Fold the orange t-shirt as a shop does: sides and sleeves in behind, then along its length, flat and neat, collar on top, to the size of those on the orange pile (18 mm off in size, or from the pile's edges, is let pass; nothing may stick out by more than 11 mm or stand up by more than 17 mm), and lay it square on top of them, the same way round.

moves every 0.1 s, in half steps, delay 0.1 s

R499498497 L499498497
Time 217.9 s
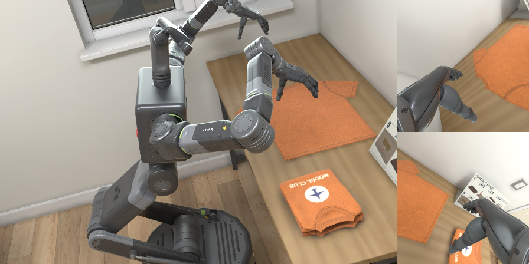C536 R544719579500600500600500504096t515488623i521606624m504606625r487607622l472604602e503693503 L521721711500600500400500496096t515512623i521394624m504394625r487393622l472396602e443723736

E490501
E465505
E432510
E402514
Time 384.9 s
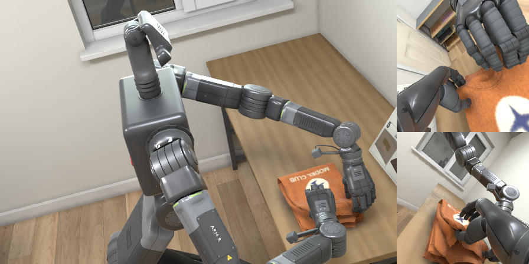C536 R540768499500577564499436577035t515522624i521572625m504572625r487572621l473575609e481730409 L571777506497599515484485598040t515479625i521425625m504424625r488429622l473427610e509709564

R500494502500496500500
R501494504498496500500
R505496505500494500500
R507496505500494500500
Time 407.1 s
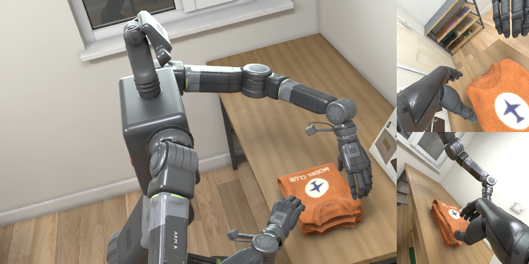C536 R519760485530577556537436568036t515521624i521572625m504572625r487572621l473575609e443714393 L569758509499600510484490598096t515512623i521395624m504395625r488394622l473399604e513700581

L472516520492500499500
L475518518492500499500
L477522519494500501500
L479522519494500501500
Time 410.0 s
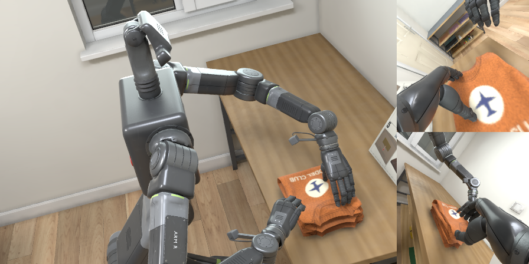C536 R519760485530577556537436568036t515521624i521572625m504572625r487572621l473575609e443714393 L559773516500600500484500599096t515512623i521395624m504395625r488394622l472396602e506712597

L500508502
L500506502
L500504502
hold
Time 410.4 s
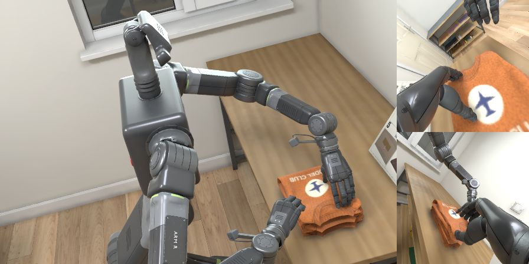C536 R519760485530577556537436568036t515521624i521572625m504572625r487572621l473575609e443714393 L559774516500600500484500599096t515512623i521395624m504395625r488394622l472396602e506713596

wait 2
L500500502m500499500
L500502502
L500504502t500499500
L500504502
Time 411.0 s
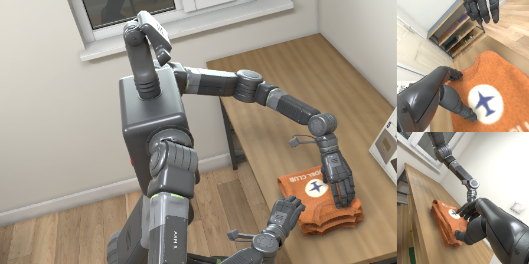C536 R519760485530577556537436568036t515521624i521572625m504572625r487572621l473575609e443714393 L559775516500600500484500599096t515512623i521395624m504395625r488394622l472396602e506713596

L500504502
hold
R500498502
hold
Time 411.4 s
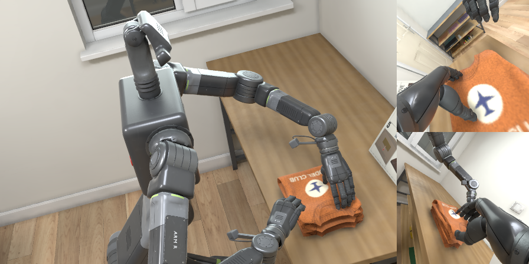C536 R519760485530577556537436568036t515521624i521572625m504572625r487572621l473575609e443714393 L559776516500600500484500599096t515511623i521395624m504394625r488394622l472396602e505714596

hold
L500496502
L500492502
L500490502t499499500
L500488502
L500484502
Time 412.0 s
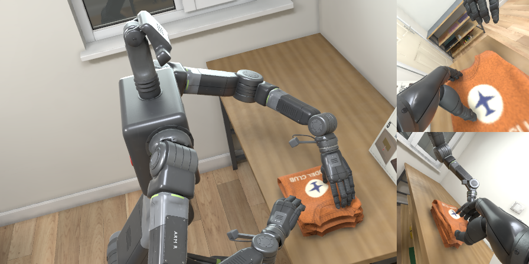C536 R519760485530577556537436568036t515521624i521572625m504572625r487572621l473575609e443714393 L559774516500600500484500599096t515511623i521395624m504394625r488394622l472396602e506713596

L500482502
L500482502t500501500
L498482502
L492478509
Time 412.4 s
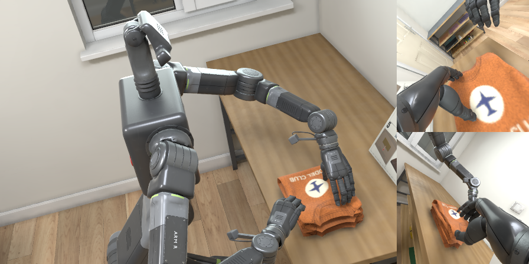C536 R519760485530577556537436568036t515521624i521572625m504572625r487572621l473575609e443714393 L559771517500600500484500599096t514511623i521395624m504394625r488394622l472396602e506712597

L483476518502500500500
L468474533
L454474547504500501500
L446478560504498501500
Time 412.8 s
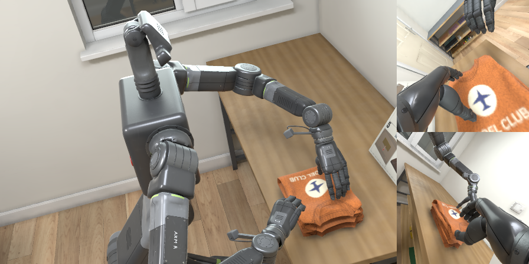C536 R519760485530577556537436568036t515521624i521572625m504572625r487572621l473575609e443714393 L554767521500600501484499599096t515512623i521395624m504394625r488394622l472396602e505710603

L441482563504500503500
L441488563504500503500
L444494558
L447498554e464488559
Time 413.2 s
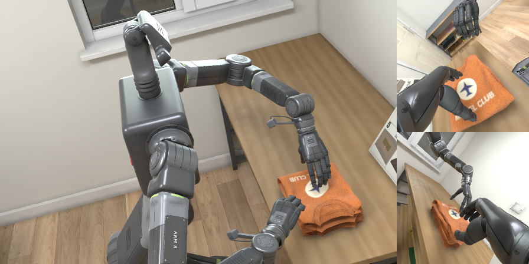C536 R519760485530577556537436568036t515521624i521572625m504572625r487572621l473575609e443714393 L543764533500600504483496598096t515512623i521395624m504394625r488394622l472396602e499708617

L449500554502500500500
L453500553
L456504550
L458504548502500502500
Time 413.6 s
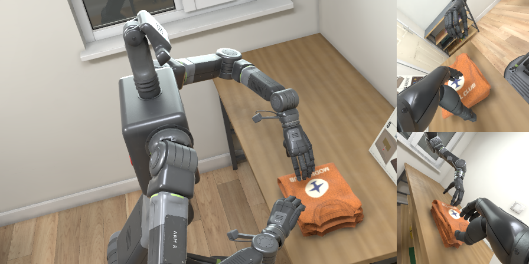C536 R519760485530577556537436568036t515521624i521572625m504572625r487572621l473575609e443714393 L533764543500600505483496598096t515512623i521395624m504394625r488394622l472396602e491706629

L460504544
L463506539
L468508535
L473506530
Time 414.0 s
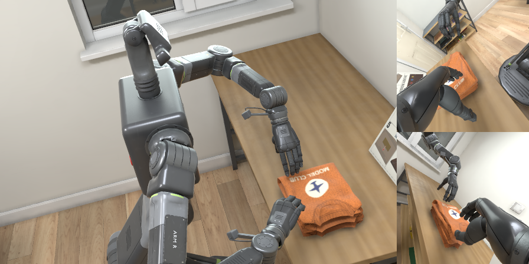C536 R519760485530577556537436568036t515521624i521572625m504572625r487572621l473575609e443714393 L525765551499600505483495598096t515512623i521395624m504394625r488394622l472396602e483705637

L480504525
L488502514
hold
hold
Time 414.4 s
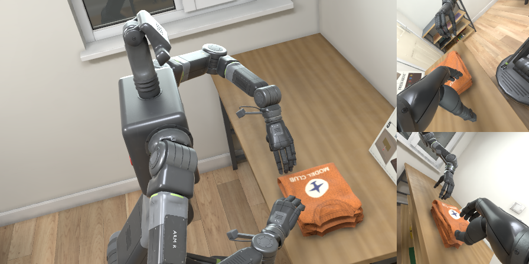C536 R519760485530577556537436568036t515521624i521572625m504572625r487572621l473575609e443714393 L521766555499600505483495598096t515512623i521395624m504394625r488394622l472396602e478705641

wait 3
L502500502
hold
hold
L502500500
hold
hold
L500506502
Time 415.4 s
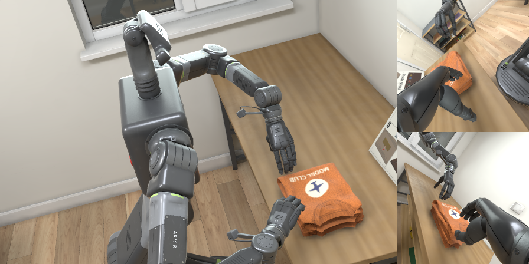C536 R519760485530577556537436568036t515521624i521572625m504572625r487572621l473575609e443714393 L521766555499600505483495598096t515512623i521395624m504394625r488394622l472396602e478705640

L500512502500502500500
L502518502
L502520500
L500520500
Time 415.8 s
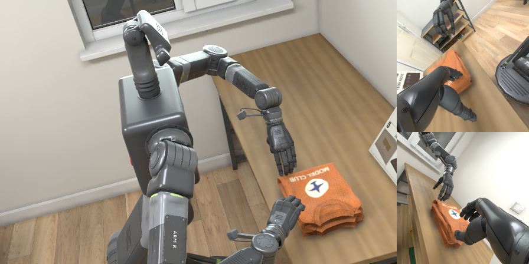C536 R519760485530577556537436568036t515521624i521572625m504572625r487572621l473575609e443714393 L521769555499600505484495599096t515512623i521395624m504394625r488394622l472396602e478706640

L500518500
L502516502
L502514502
L500510502
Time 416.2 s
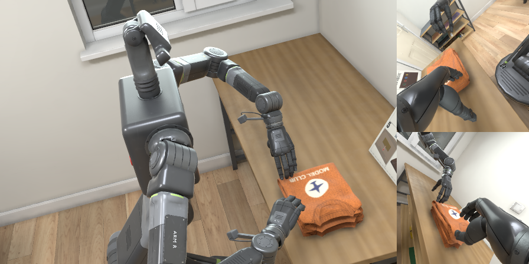C536 R519760485530577556537436568036t515521624i521572625m504572625r487572621l473575609e443714393 L521772555499600505484495599096t515512623i521395624m504394625r488394622l472396602e478708639

L500508500
L500508500
hold
L500504502
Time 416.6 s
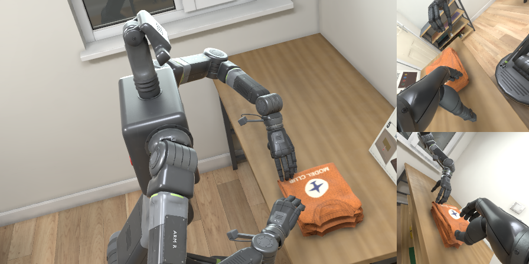C536 R519760485530577556537436568036t515521624i521572625m504572625r487572621l473575609e443714393 L521774555499600505484495599096t515512623i521395624m504394625r488394622l472396602e478709639

hold
Lm500501500
L502500502
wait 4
L500498502t501501500m500499500r500499500
L500494502
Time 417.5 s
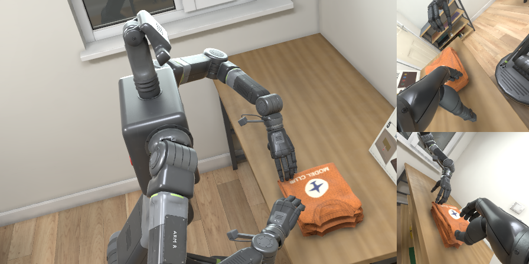C536 R519760485530577556537436568036t515521624i521572625m504572625r487572621l473575609e443714393 L521775555499600505484495599096t515512623i521395624m504395625r488394622l472396602e478709639

L502490502
L502486500
L500484500
L500482500
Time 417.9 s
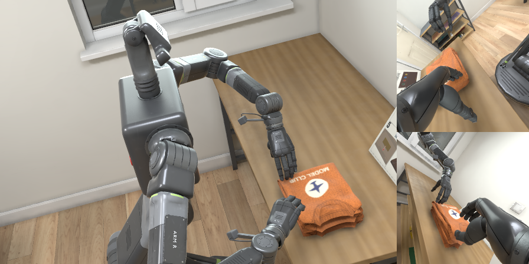C536 R519760485530577556537436568036t515521624i521572625m504572625r487572621l473575609e443714393 L521773555499600505484495599096t515513623i521395624m504394625r488393622l472396602e478709639

L502478502
L502474502e503482505
L499472506500496500500
L494470511498494500500
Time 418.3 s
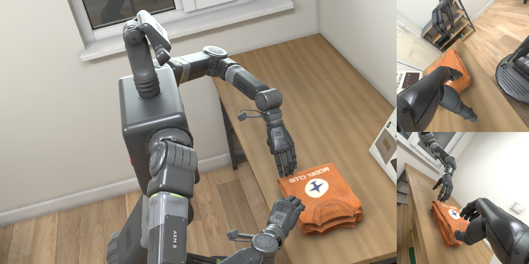C536 R519760485530577556537436568036t515521624i521572625m504572625r487572621l473575609e443714393 L521769555499600505484495599096t515513623i521395624m504394625r488393622l472396602e478707640

L491468521498490500500
L487466528498486500500
L484464536498482500500
L481464540496478499500
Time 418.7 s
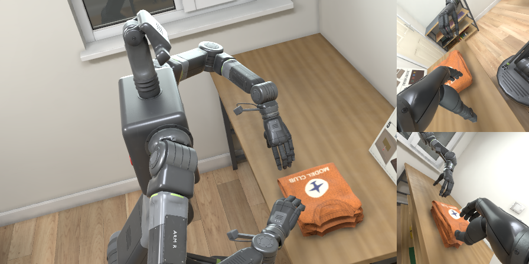C536 R519760485530577556537436568036t515521624i521572625m504572625r487572621l473575609e443714393 L520763558499600504477496597096t515513623i521395624m504394625r488393622l472396602e474703644

L481464542496478499500
L479466541496478499500
L481468540498478500500
L484472538498480500500
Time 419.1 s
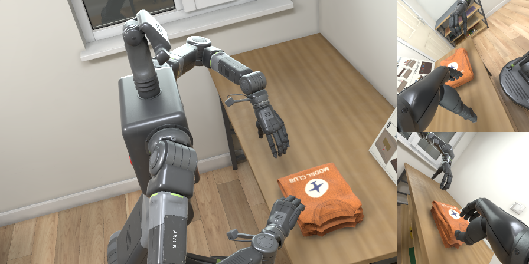C536 R519760485530577556537436568036t515521624i521572625m504572625r487572621l473575609e443714393 L516756566500600502463498593096t515513623i521395624m504394625r488393622l472396602e464698651

L487476532498482500500
L488482526498486502500
L493488515
hold
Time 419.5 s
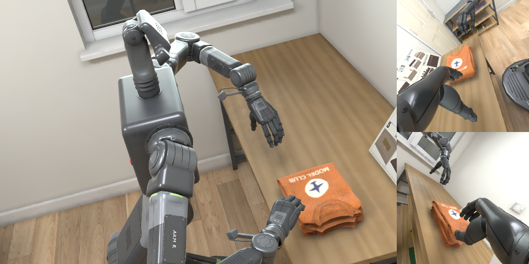C536 R519760485531577556537436568036t515521624i521572625m504572625r487572621l473575609e443714393 L512751573500600500451500587096t515513623i521395624m504394625r488393622l472396602e454694655

L502498500500500500500
L502500500
hold
R500496498t500494500i500506500m500507500r500507500l500506500 L499500504
R501492494t500488500i500512500m500512500r500512500l500512500 L499496506500498500500
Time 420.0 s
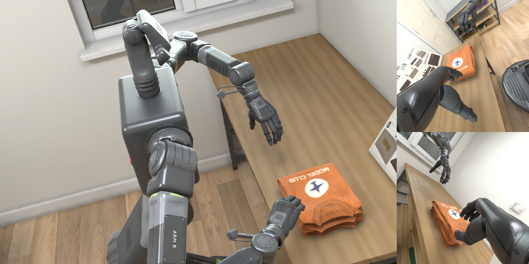C536 R519760485530577556537436568036t515521624i521572625m504572625r487572621l473575609e443714393 L512750573500600500451500587096t515513623i521395624m504394625r488393622l472396602e453694655

R500488488t500484500i500516500m500516500r500515500l500512500 L498494510500496500500
R501484482498502502500t500483500i500517500m500517500r500516500l500512498 L498492514500496500500
R500480478495502503500t500483500i500517500m500517500r500514500l500512496e487478492 L495490515500496500500
R500476476495502503500t500483499i500516499m500517500r500517500l500512495 L495488517500494500500
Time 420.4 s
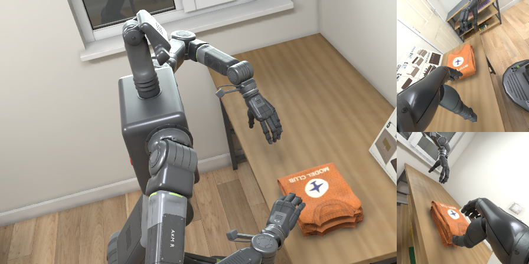C536 R519758483531577555537437568070t515505624i521590625m504589625r487589622l473589609e441712392 L511749575500600500449500586096t515513623i521395624m504394625r488393622l472396602e451693656

R498474473496502501500l500510496e478480496 L495486519500494500500
R499472471496502501500r500508500l500506497e474480498 L493484521500494500500
R499472469495504503500l499504498e472482499 L492484523500492500500
R501470468495504503500e471484501 L492486525500492500500
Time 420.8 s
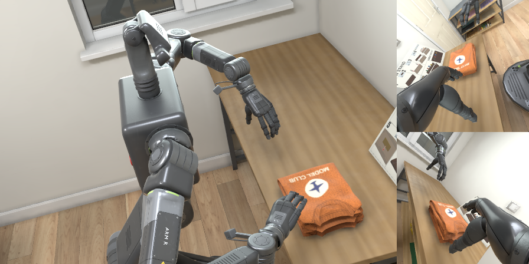C536 R519753478530580552539439569096t515488623i521606624m504606625r487606622l473602603e437708391 L510747579500600500446500584096t515513623i521395624m504394625r488393622l472396602e447690657

R500470465495502503500e469486503 L492486525500492500500
R499470467495502503500e469490505 L492486523500492500500
R501472468495502503500e470500509 L495486521
R501474470495504503500e471508514 L495486521500494502500
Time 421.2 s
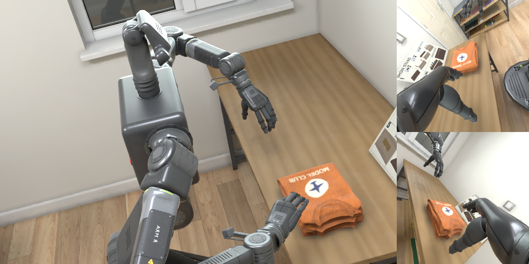C536 R518747471530582549542442570096t515488623i521606624m504606625r487607622l471605602e431705392 L508744583501600500441500581096t515513623i521395624m504394625r488393622l472396602e440687658

R502476474495502503500e476508510 L496488522500494500500
R500480478495502503500e480506509 L495490517500494500500
R501482480e485504508 L498490514500496500500
R501486484498502502500e487506508 L498492512500496500500
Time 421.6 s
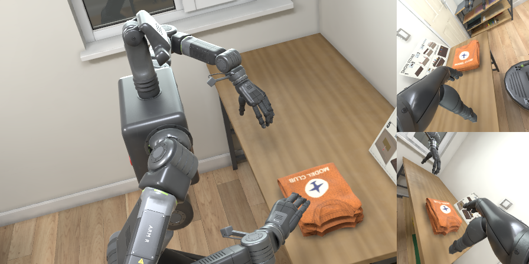C536 R518742465529584546544446571096t515488623i521606624m504606625r487607622l471605602e426706394 L506742587501600500438500578096t515513623i521395624m504394625r488393622l472396602e435685658

R502490488e491506507 L499494508
Re495504503
hold
hold
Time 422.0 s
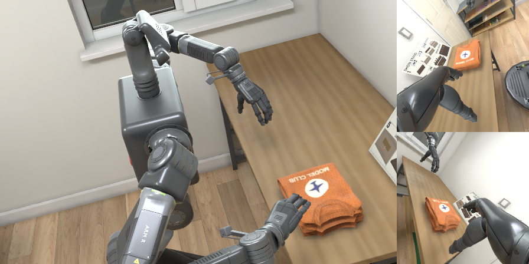C536 R518740462529585545545447571096t515488623i521606624m504606625r487607622l471605602e424707395 L506740589501600500436501577096t515513623i521395624m504394625r488393622l472396602e433684659

hold
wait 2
R504500499
hold
hold
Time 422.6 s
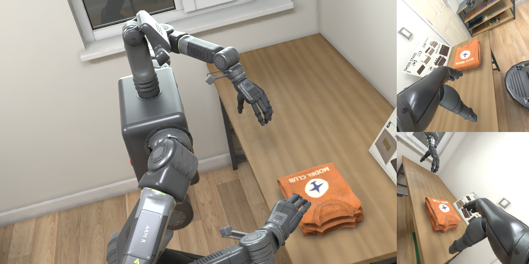C536 R518741462529585545545447571096t515488623i521606624m504606625r487607622l471605602e424707395 L506740589501600500436501577096t515513623i521395624m504394625r488393622l472396602e433684659

hold
hold
hold
hold
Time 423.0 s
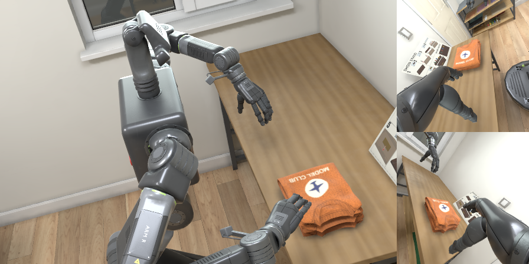C536 R518741462529585545545447571096t515488623i521606624m504606625r487607622l471605602e425707395 L506740589501600500436501577096t515513623i521395624m504394625r488393622l472396602e433684659

hold
hold
hold
hold
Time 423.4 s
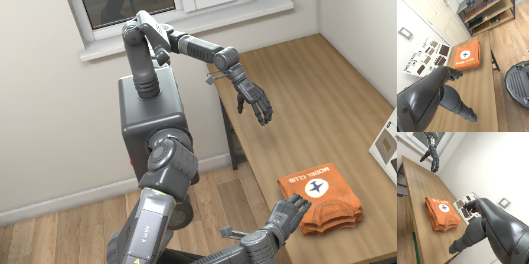C536 R518741462529585545545447571096t515488623i521606624m504606625r487607622l471605602e425707395 L506740589501600500436501577096t515513623i521395624m504394625r488393622l472396602e433684659

done
